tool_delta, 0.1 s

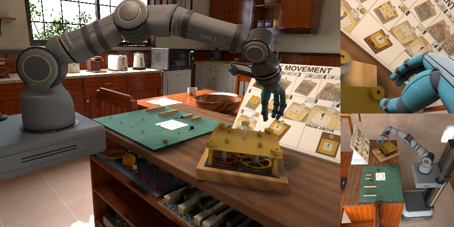R 284 184 675, 0 100 0, 83 0 56, 32, tips 13 17 105, 20 62 105, 6 62 105. Base. Camera 323, 0 26 97, 100 -1 0

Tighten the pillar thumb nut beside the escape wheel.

R504503507500500496501t500500500i500500500m500500500 B500500500
